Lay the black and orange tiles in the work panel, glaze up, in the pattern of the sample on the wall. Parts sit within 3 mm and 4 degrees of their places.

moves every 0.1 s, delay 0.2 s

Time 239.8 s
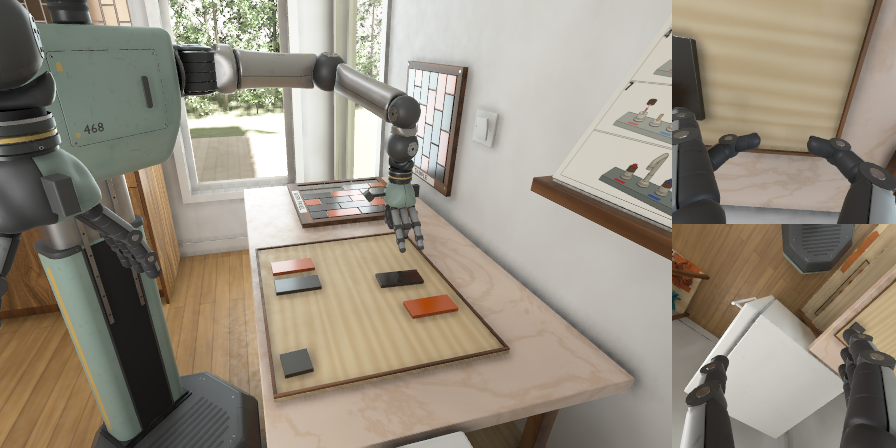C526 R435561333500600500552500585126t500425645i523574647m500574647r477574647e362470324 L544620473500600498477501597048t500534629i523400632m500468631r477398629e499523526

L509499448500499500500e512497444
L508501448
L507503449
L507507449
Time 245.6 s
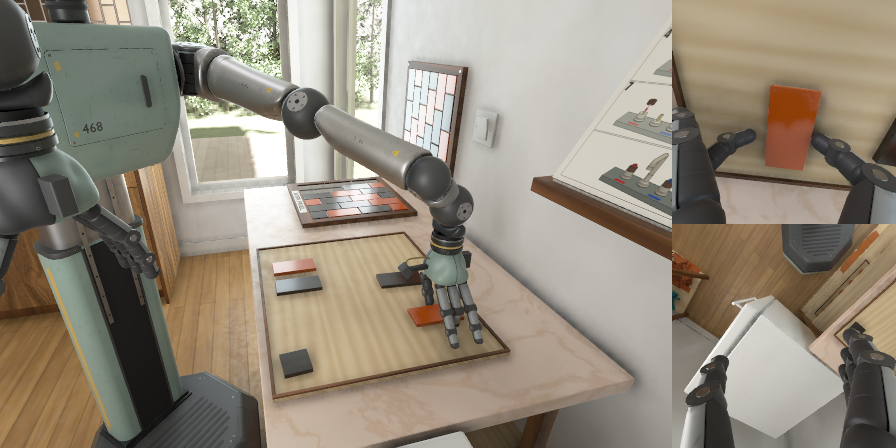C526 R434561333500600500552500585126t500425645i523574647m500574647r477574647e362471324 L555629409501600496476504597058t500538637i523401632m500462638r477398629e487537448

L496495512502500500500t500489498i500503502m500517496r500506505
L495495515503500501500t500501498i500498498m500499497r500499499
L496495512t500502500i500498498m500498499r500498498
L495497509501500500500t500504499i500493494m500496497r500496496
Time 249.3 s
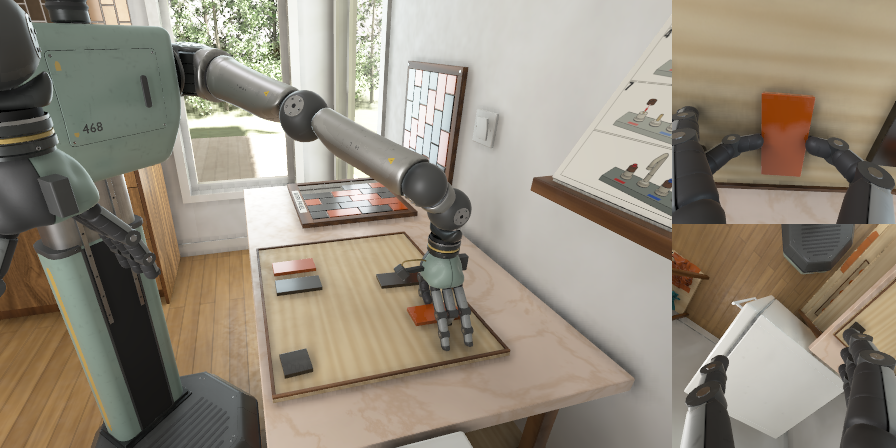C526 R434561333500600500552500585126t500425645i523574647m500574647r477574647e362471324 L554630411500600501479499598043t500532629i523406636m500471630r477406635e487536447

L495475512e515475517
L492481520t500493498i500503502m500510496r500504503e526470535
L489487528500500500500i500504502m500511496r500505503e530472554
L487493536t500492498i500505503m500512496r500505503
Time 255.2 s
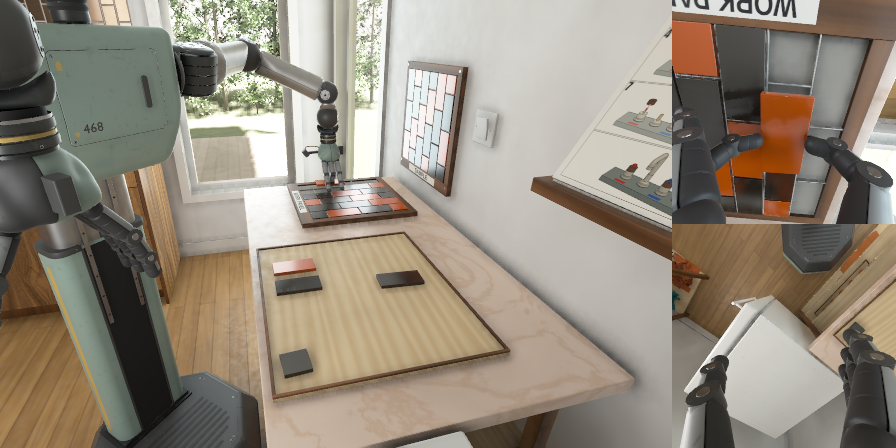C526 R435561333500600500552500585126t500425645i523574647m500574647r477574647e363471325 L496622586501600498476503597042t500531629i523403634m500471631r477399631e431515583

L497512500
L497509500500500499500
L498507500500500499500
L498506500
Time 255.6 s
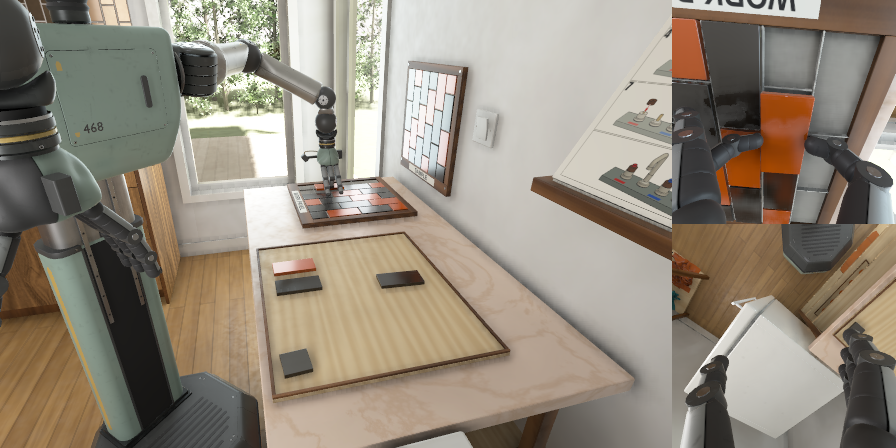C526 R435561333500600500552500585126t500425645i523574647m500574647r477574647e363471325 L495627586503600497477503597042t500531629i523403634m500471631r477400631e431516583

L499504499500500499500
L499501499
Li500496497r500497497
hold
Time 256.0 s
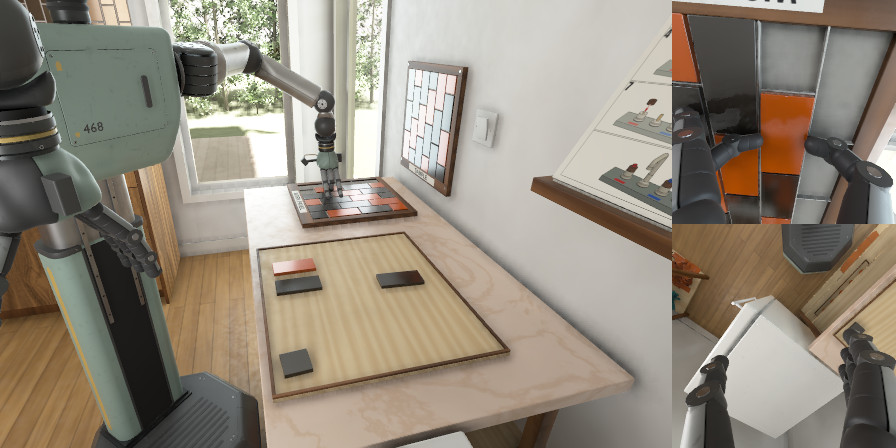C526 R435561333500600500552500585126t500425645i523574647m500574647r477574647e363471325 L495629586504600497477504597042t500531629i523403634m500471631r477400631e432516583

hold
Lt500494498i500499499m500509497r500498499
Lt500499500i500502502m500501500r500499500
Lt500501500m500499500
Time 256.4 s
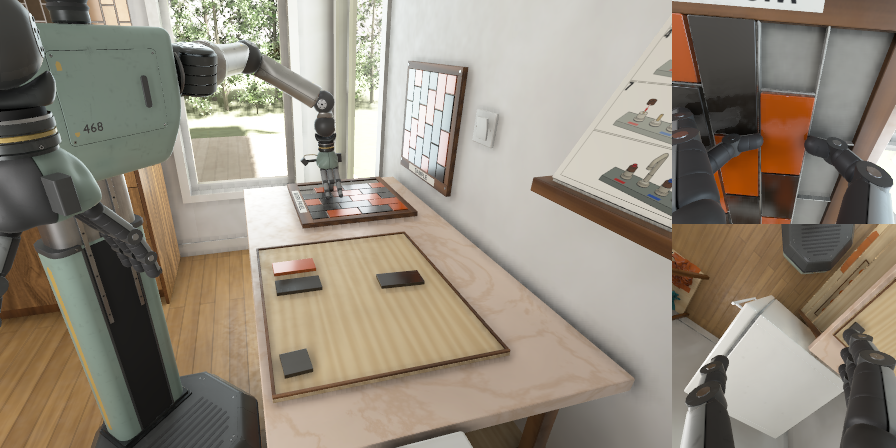C526 R435561333500600500552500585126t500425645i523574647m500574647r477574647e363471325 L495629586504600497477504597042t500531629i523401632m500471631r477399631e432516583

hold
Lt500502500m500498500r500501501
Lm500497500
Lt500502500m500497500
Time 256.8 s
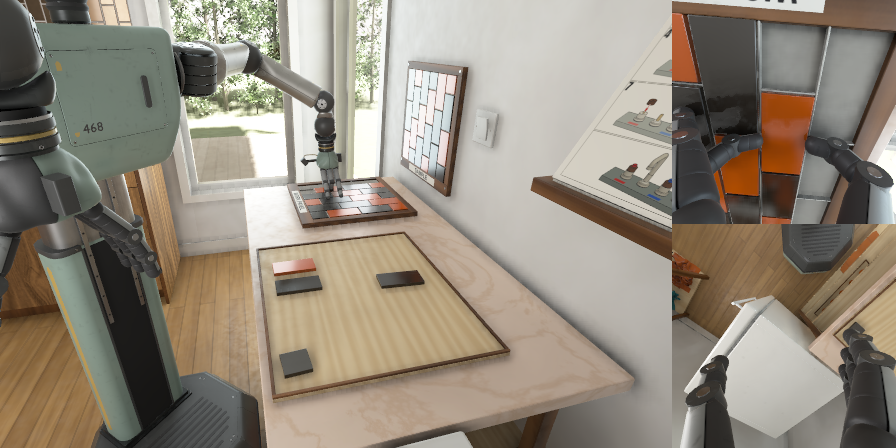C526 R435561333500600500552500585126t500425645i523574647m500574647r477574647e363471325 L495629586504600497477504597044t500532630i523402633m500470631r477400631e432516583

Lm500497500
L498496500
L498490500t500501500
L498483496i500499500m500500501
L498478489i500497497m500501500r500499499
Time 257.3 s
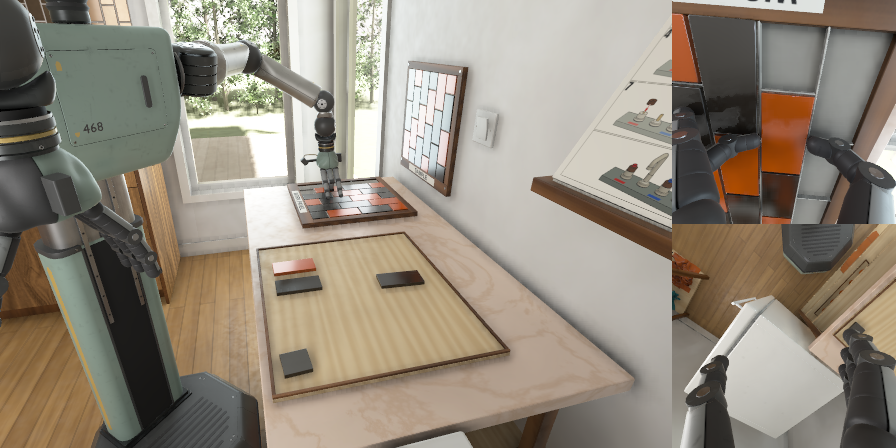C526 R435561333500600500552500585126t500425645i523574647m500574647r477574647e363471325 L495628586504600497477503597048t500533630i523402634m500467631r477400631e431516583

L498480476i500496497r500498498e493498501
L497487462501500500500t500500499i500496496e496501501
L497494452m500501500e502503500
L497498447i500497497r500497497e508505499
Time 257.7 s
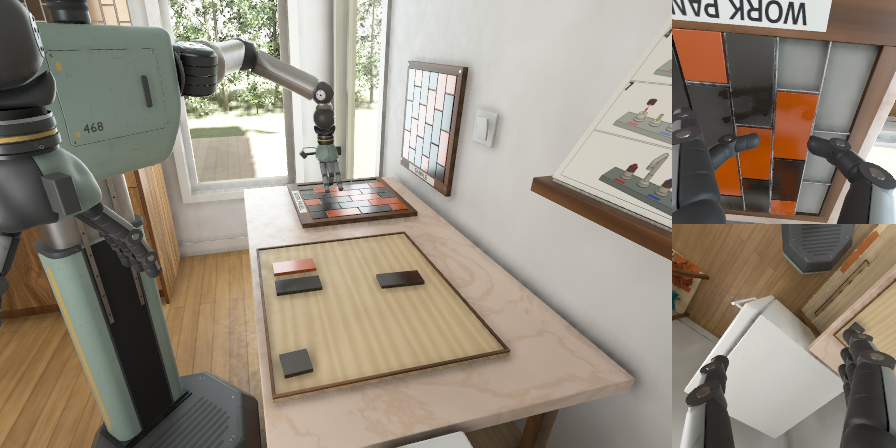C526 R435561333500600500552500585126t500425645i523574647m500574647r477574647e363470324 L495621579504600498477503597048t500534630i523401633m500468631r477400631e428515583

L496499446
L496499445
L496499445500499500500r500496497
L496500447
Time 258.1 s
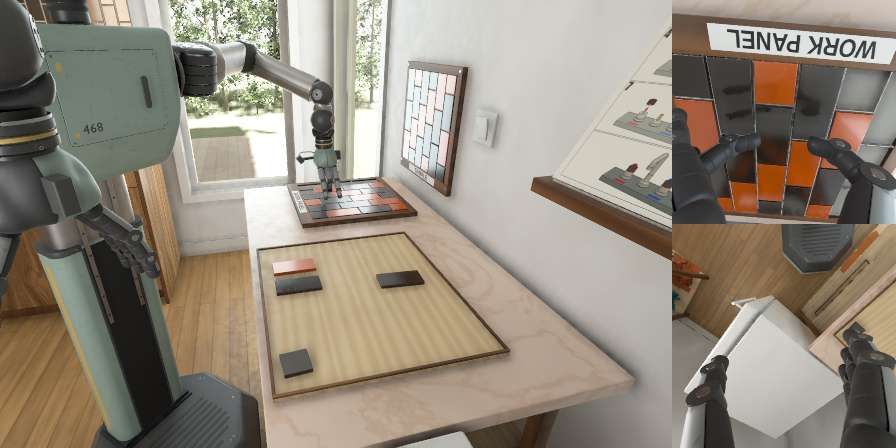C526 R435561333500600500552500585126t500425645i523574647m500574647r477574647e363471325 L494620556504600498477502597047t500533629i523398629m500468631r477400632e433516583

L496500446r500497497
L496499445500500501500r500499499
L496499446
L496499445
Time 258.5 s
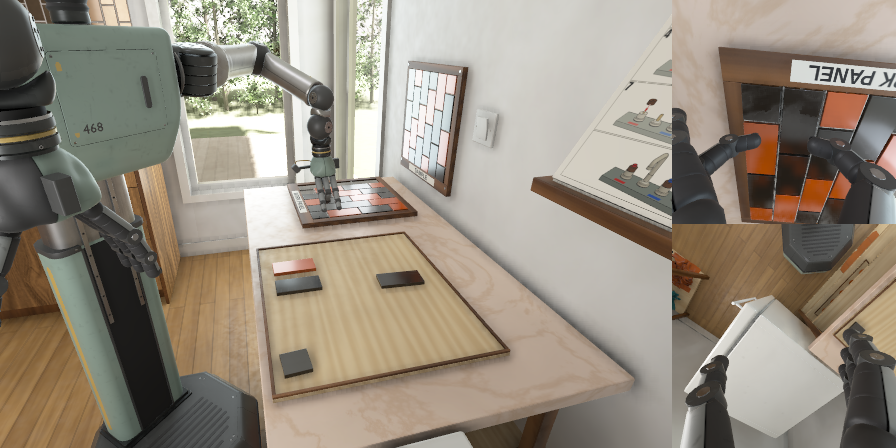C526 R435561333500600500552500585126t500425645i523574647m500574647r477574647e363471325 L493620532503600499476502597047t500533629i523398629m500469631r477397629e446518579

L496500445500499500500
L496500446
L496499445
L496499446e548507461
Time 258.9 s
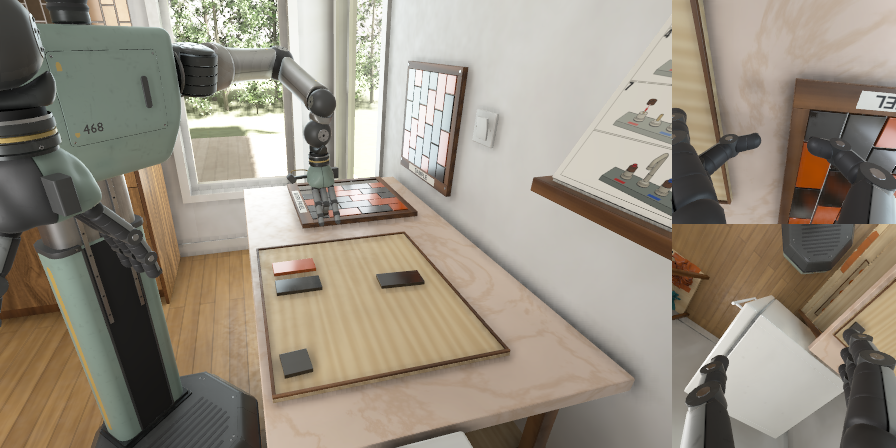C526 R435561333500600500552500585126t500425645i523574647m500574647r477574647e363471325 L492620509503600500475501597047t500533629i523398629m500469631r477397629e466522569

L496499445e547505456
L497499445500499500500e545503451
L495500445500499501500e541503446
L496499446e536495444
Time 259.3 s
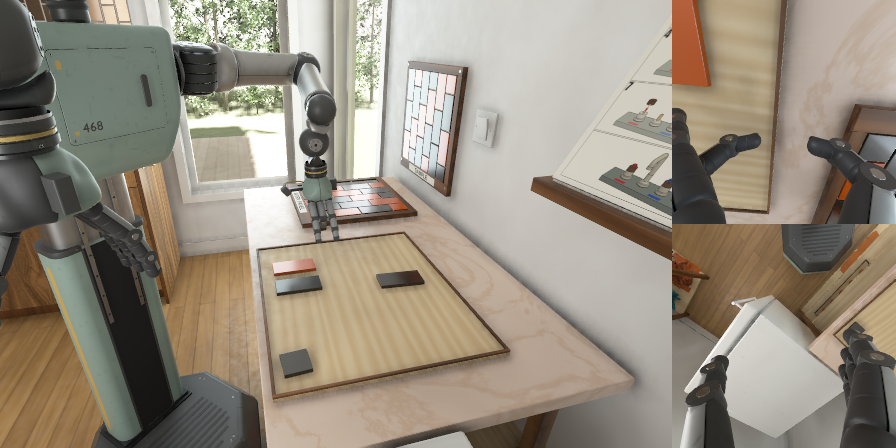C526 R435561333500600500552500585126t500425645i523574647m500574647r477574647e363470325 L491620485503600500475501597047t500533629i523398629m500469631r477397629e486525550

L496499447e531489440
L496499447e527484438
L496500447e520489439
L496499445500499501500e515496439
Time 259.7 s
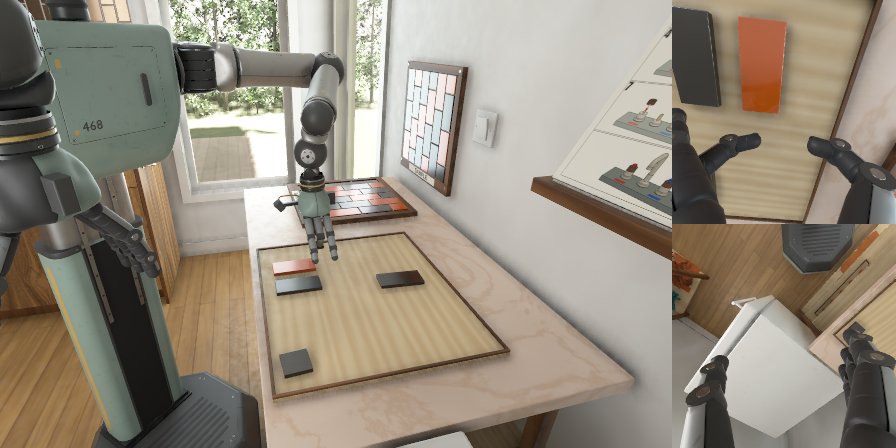C526 R435561333500600500552500585126t500425645i523574647m500574647r477574647e363470324 L489621461502600500474500597047t500533629i523398629m500469631r477397629e500521524

L496499447e509501443
L496500447e504501445
L496500447e500493443
L496500446e497492443
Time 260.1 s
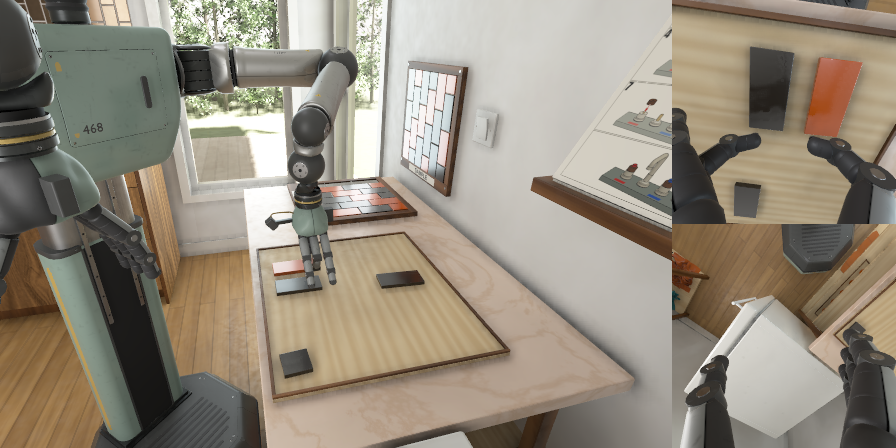C526 R435561333500600500552500585126t500425645i523574647m500574647r477574647e362470325 L488621438501600501473500596047t500533629i523398629m500469631r477397629e504520499

L496500447e494498448
L496502446500499500500e491504447
L496505447e486508448
Re502501500 L496508447e483510450
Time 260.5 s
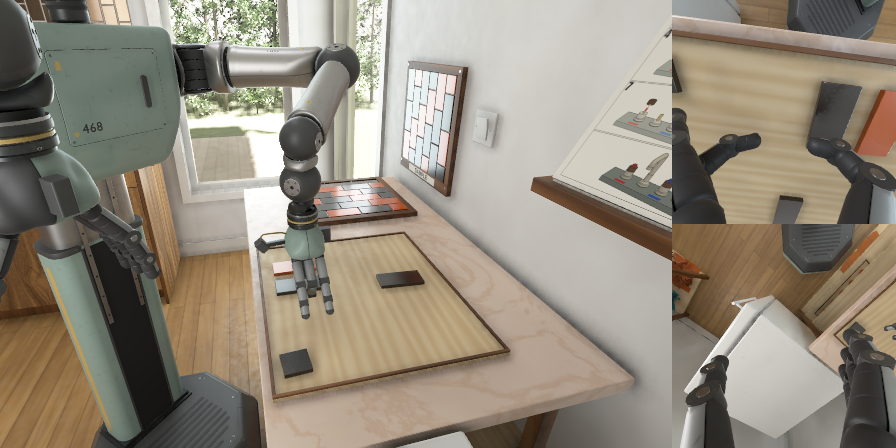C526 R434561333500600500552500585126t500425645i523574647m500574647r477574647e362470325 L487621414501600501473500596047t500533629i523398629m500469631r477397629e501519474

L497510448499500500500e479510451
L497510450
L497509458499499500500
L497507466
